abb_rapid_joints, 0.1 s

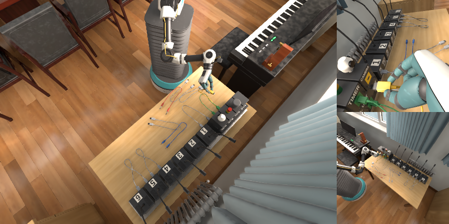R joints 14 51 100 -6 -97 136, 446 -635 234, 61 -42 -67, -57 -82 0, 4, tips 14 35 125, 17 62 126, 6 45 62, -10 42 56, -22 42 51. Torso joints 325. Base. Camera 325 -1207 1199, -10 33 -94, 96 29 0
MoveAbsJ [13.8,50.9,99.5,-5.7,-97.0,136.3], vmax, fine, tool0;
g_MoveTo 3.7;
Set_thumb [14.3,34.7,124.6];
Set_index [17.3,61.5,126.0];
Set_middle [6.3,45.3,62.3];
Set_ring [-10.4,42.4,56.0];
Set_little [-21.9,41.5,51.3];
Set_torso [325.1];
Set_base [0.0,0.0,0.0];

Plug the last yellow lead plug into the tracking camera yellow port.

MoveAbsJ [10.1,54.0,91.1,-1.5,-87.4,138.9], vmax, fine, tool0;
g_MoveTo 0.0;
Set_thumb [17.4,57.9,115.9];
Set_index [19.6,38.2,116.8];
Set_middle [6.3,44.4,62.9];
Set_ring [-10.6,42.7,55.6];
Set_little [-21.2,40.6,52.1];
Set_base [0.1,-0.1,0.0];
